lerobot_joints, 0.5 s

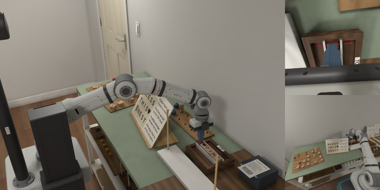R joints 109 63 50 -1 67 -107, -174 -692 73, -1 0 -100, -3 -100 0, 0. Torso joints 546. Base. Camera -1184 59 978, 81 -36 -46, -43 -90 -5
{"j1.pos": 108.5, "j2.pos": 62.9, "j3.pos": 49.8, "j4.pos": -0.5, "j5.pos": 67.0, "j6.pos": -106.5, "grip.pos": 0, "t1.pos": 545.8, "forward.pos": 0.0, "left.pos": 0.0, "turn_left.pos": 0.0}

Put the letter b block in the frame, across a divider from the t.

{"j1.pos": 105.6, "j2.pos": 60.3, "j3.pos": 50.0, "j4.pos": -0.5, "j5.pos": 69.4, "j6.pos": -105.6, "grip.pos": 33, "t1.pos": 545.8, "forward.pos": 0.1, "left.pos": 0.0, "turn_left.pos": 0.0}
